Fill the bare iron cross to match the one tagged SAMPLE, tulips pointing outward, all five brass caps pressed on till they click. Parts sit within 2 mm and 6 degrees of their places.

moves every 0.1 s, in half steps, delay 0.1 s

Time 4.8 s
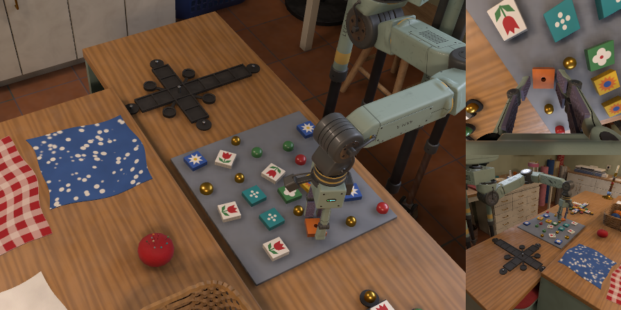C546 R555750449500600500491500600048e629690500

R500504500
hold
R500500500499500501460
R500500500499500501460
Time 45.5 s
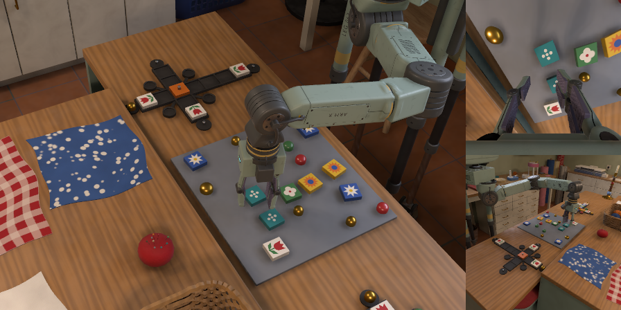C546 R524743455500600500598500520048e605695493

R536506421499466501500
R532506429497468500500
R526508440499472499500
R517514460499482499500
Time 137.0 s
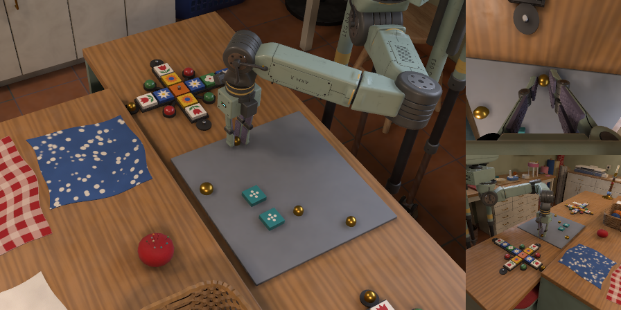C546 R513752510500600500580500560020e600701491

hold
hold
hold
hold
R497476503500502500500e494498500
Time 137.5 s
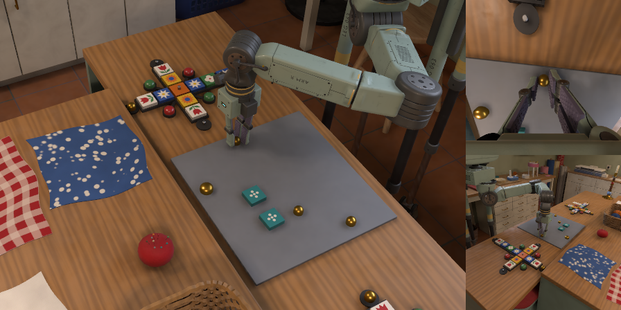C546 R513752510500600500580500560019e600701491

R491456508500506500500e486486502
R472454523500516500500
R452462536500528500500
R440478544500536500500
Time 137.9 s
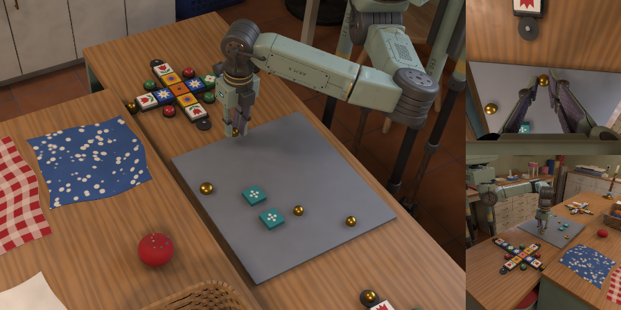C546 R510745512500600500583500555019e597699492

R440496547500538500500
R442512546500536500500
R450522538500530500500
R471528522501518501500
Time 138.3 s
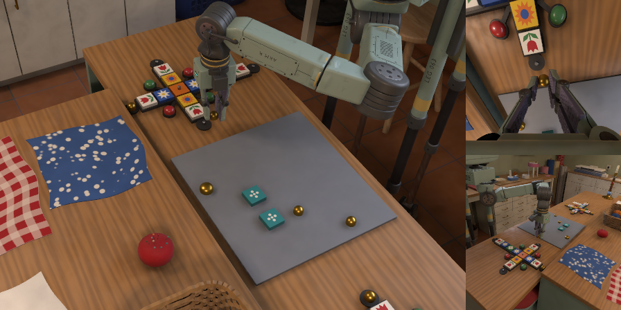C546 R497743522501600500595499531019e581698493

R488528511501508501500
R497518503
hold
hold
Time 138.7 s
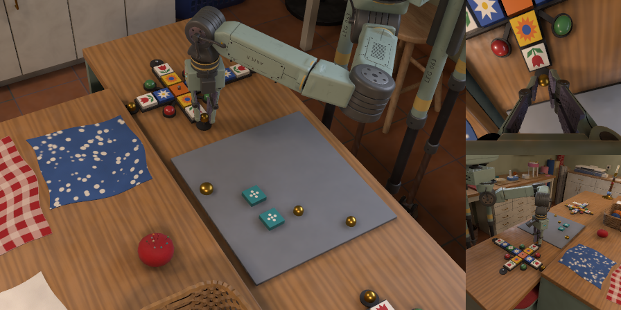C546 R493748525500600500597500522019e577701494

hold
R500504500
R499508499
R500512497
R501512499
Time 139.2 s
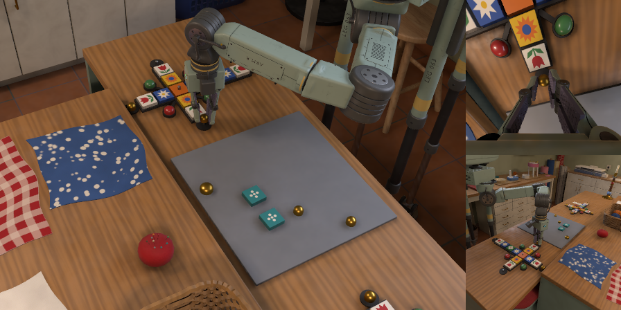C546 R493749525500600501597500523019e577702494

R500512500
R500510500
R500506500
R500502500499500501511
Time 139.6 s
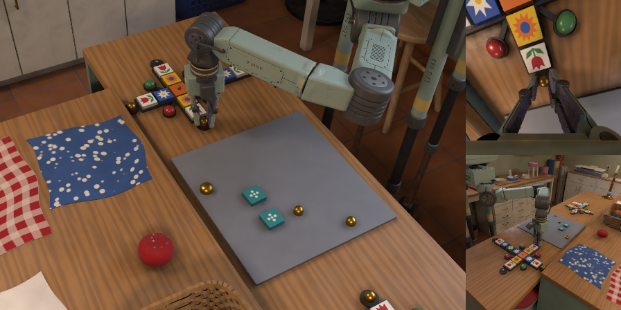C546 R493752525500600501597500523019e577702494

hold
hold
hold
hold
